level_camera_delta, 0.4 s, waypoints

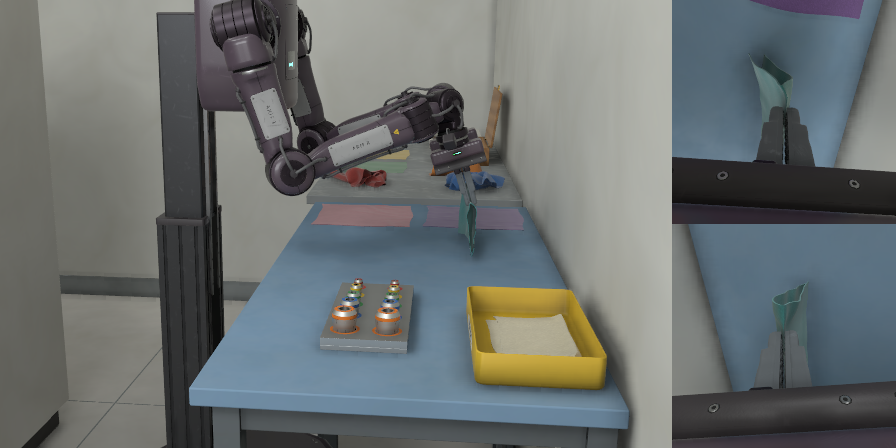R 290 360 1745, 30 95 -4, -95 30 10, 2. L 308 359 1924, 30 95 -3, 95 -30 -10, 2. Base. Camera 493, 0 23 97, 100 0 0

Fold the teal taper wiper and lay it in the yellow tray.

R460467500500500496498 L462467499500501496498 B500500500
